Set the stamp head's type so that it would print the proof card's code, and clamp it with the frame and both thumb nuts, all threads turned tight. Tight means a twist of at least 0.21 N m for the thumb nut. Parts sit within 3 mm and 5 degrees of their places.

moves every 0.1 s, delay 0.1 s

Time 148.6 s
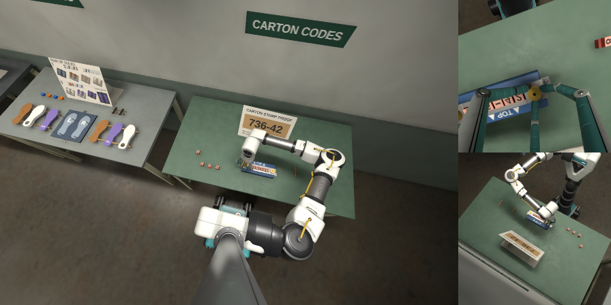C568 R523766336500600500460500592024t500481699i516508699m485510699e605674308

R499499499500575500500i482492494m516489494
R499499499501576500500t500511497m515488494
R499499499501576500500
R499499499501576500500
R499499499500576500500
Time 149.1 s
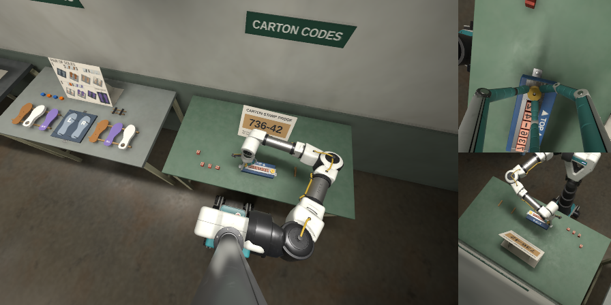C568 R523766336501600500559499581022t500482698i515508699m485509699e605679306

R499499499500576500500
R498499499500576500500
R498499499501576500500
R498499499501575500500
R498499499501575500500
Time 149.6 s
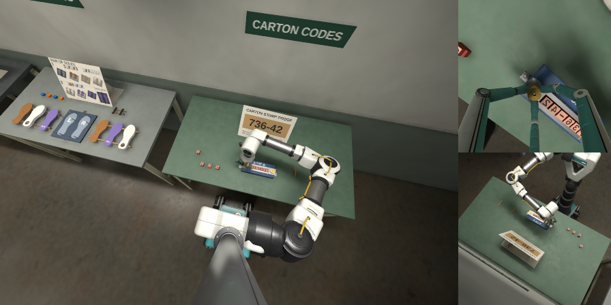C568 R523766336500600500599499487022t500482698i515508699m485509699e605685303

R498499499501575500500
R498498499501576500500
R498499499500576500500
R498499500500576500500
R498499500500576500500
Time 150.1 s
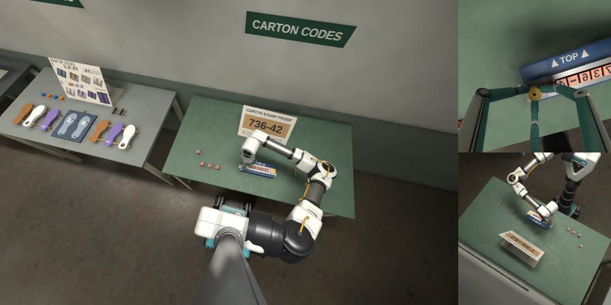C568 R523766336500600500538500407022t500482699i515508699m485509699e604693300

R498498500501576499500
R498498500501576499500e496517492
R498498500501576499500
R499498500500576500500
R499499500501576500500i482493493
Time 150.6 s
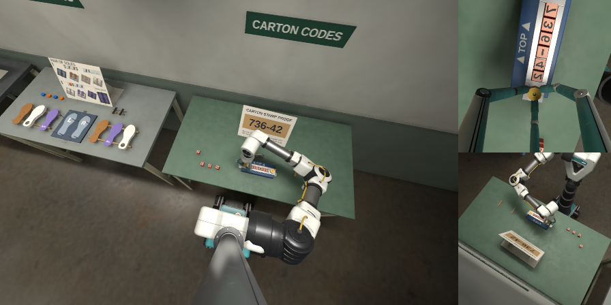C568 R523766336501600500437500422022t500482699i515508699m485509699e602701297

R499498500501576500500
R499498500501572500500
R499498500500552500500
R499499500500529500500
hold
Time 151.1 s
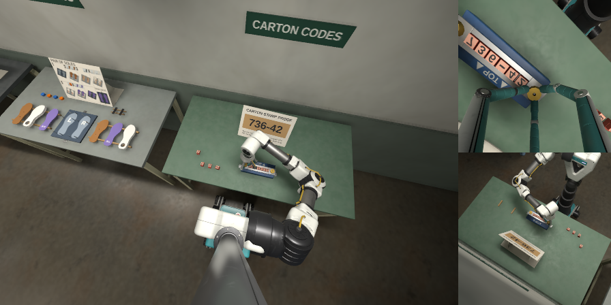C568 R523766336500600500401500511022t500482699i515509699m485508699e599709293

hold
hold
hold
R499496499500492500500t500506498i491496497m508495497
R499494499500482500500t500501500i500500501m500500501
R499494500500462500500t500499500i501500500m499501500
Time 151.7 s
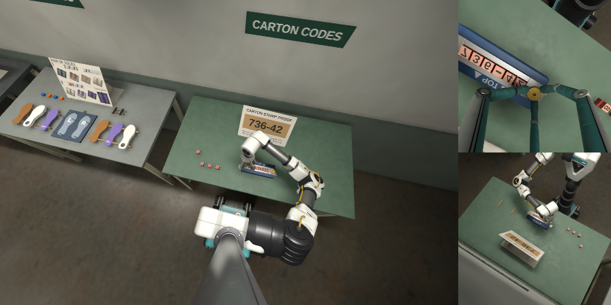C568 R523766336500600500402500519022t500482699i515509699m485508699e599710293

R499495500500445500500t500498500i502500500m499501500
R499498499500432499500t500498500i502500499m499501499
R499499499500427499500t500497500i502501500m498501500
R499499499500425500500i503501500m497502500
R499499499499425500500i503502500m496502500
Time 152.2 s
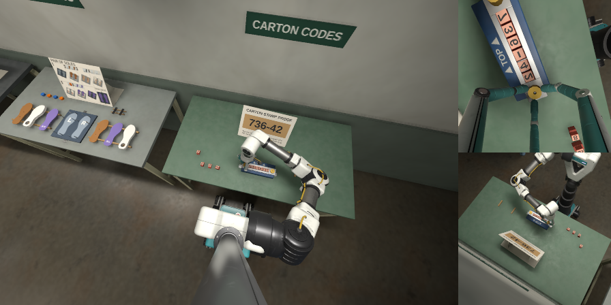C568 R523765336501600500414501449028t500479699i518510699m482510699e601703296

R499499499499425500500t500498500m497502500
R499499499500425500500i502501500
R499499499500424500500
R499499499500424500500
R498499499500424500500t500499501
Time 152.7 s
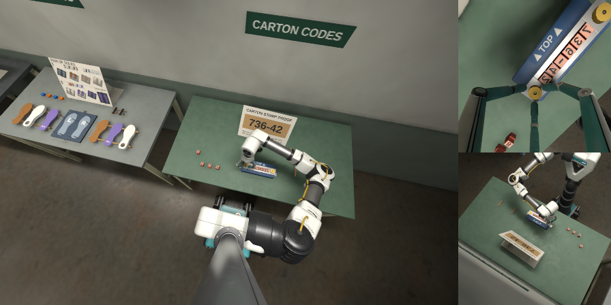C568 R523765336500600500502500400036t500476699i521512699m479512699e604695300

R499499500499425500500
R499499500499425500500
R499499500500425500500
R498499499500424500500
R499499499500424500500
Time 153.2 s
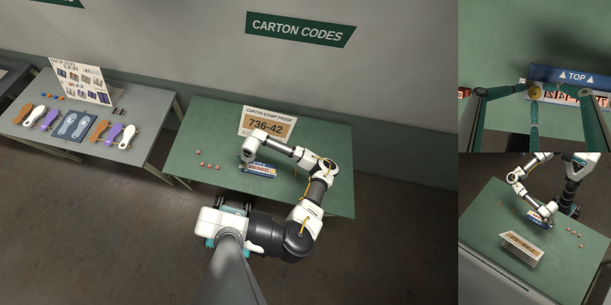C568 R523765336500600500588500453037t500475700i521512699m479512699e605687303

R499499499500424500500
R499499499500424500500
R499498500500425500500
R499499499500425499500
R499499499499425499500
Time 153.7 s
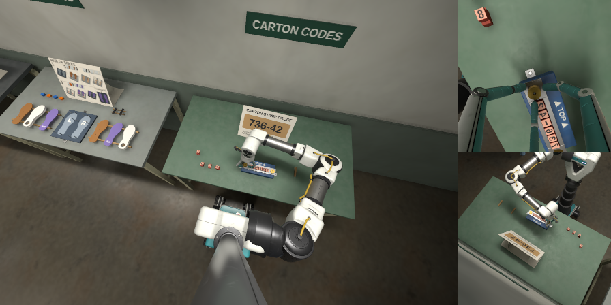C568 R523765336500600501584500554037t500475700i521512699m479512699e605681305

R499499499499424500500
R499499500499424500500
R499499499500424500500
R499499500500425500500
R499499499500428500500
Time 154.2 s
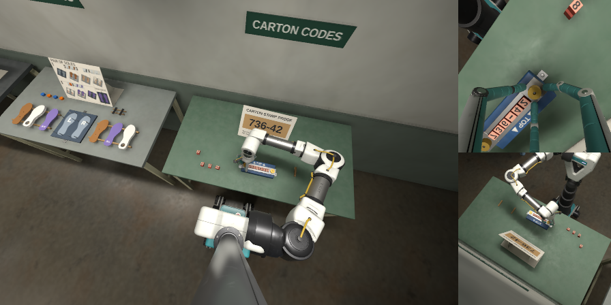C568 R523765336500600500494500600037t500475700i521512699m479512699e605675307

R499499500500448500500
R499499499
R499499499500489499500
hold
hold
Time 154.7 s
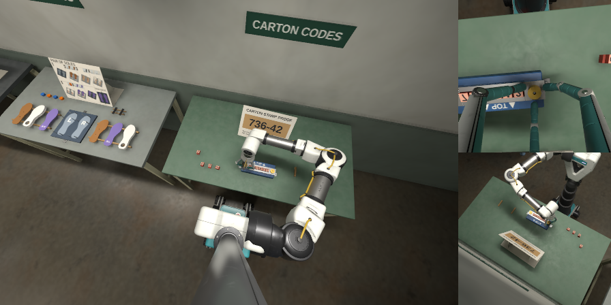C568 R523765336500600500434500575037t500475700i521512699m479512699e605672308

R499499500500500500500
hold
hold
R499500499t500506500i496498500m504498500
R499501499
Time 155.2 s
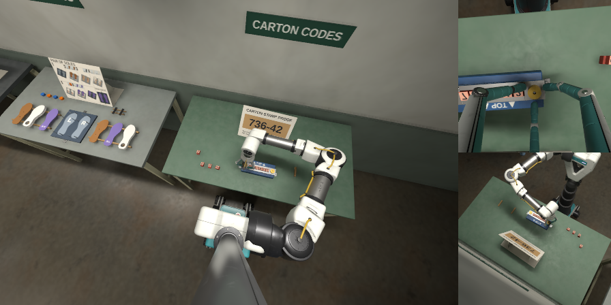C568 R523765336500600500433500574037t500475700i521512699m479512699e605672308

R499502499t500506500i496498500m504498500
R499503499500501500500t500504500i496498500m504498500
R499502499500508500500t500504499i497498499m503498499
R498501500500518500500t500508497i491495497m509495497
R498500500500537500500t500513495i485491494m515491494
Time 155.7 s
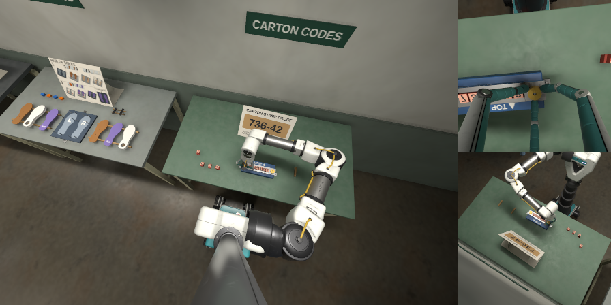C568 R523766336500600500436500577025t500481700i517510699m484510699e605672308

R498500500500555500500t500514495i483491494m516490494
R499499499500568500500m514490494e504509495
R499499499500574500500i484493495
R499499500500575500500
R498499500500575500500i484493494
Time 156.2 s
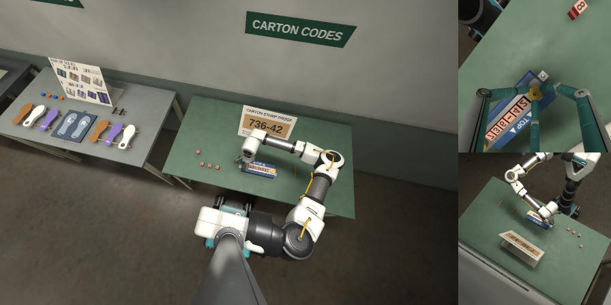C568 R523766336500600500511500599022t500483699i516508699m485509698e605675307

R499499500500575500500
R498499500500576500500
R499499500500576500500
R499499500500576499500
R499499499501576499500
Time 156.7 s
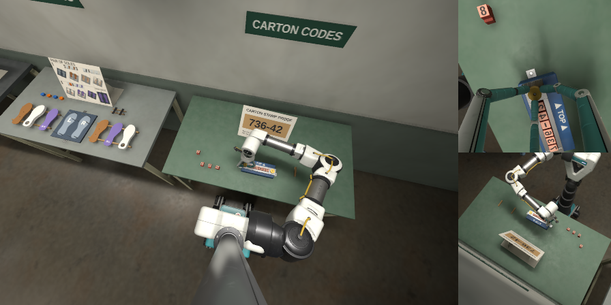C568 R523766336499600499592501539022t500483699i515509699m485509699e605681305

R499499499500576499500
R499499499501575500500
R499499499500575500500
R499499499500575500500
R499498499500576500500
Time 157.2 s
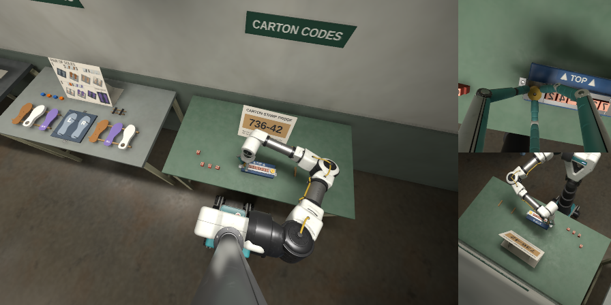C568 R523766336499600500579500439022t500483699i515509699m485509699e605688302

R499499499500576499500t500512496m514489494
R499499499500576499500
R498498499500575499500
R498499499500575500500
R498498499500575500500
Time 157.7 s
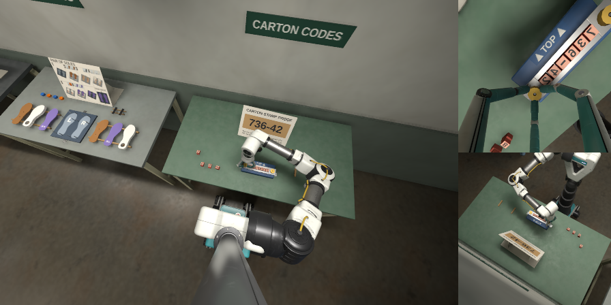C568 R523766336500600500485500401022t500483699i515509699m485509698e604696299

R499498499500576500500
R498498499500576500500
R498499499500576500500
R498498499500576500500e493519490
R498498500500572500500
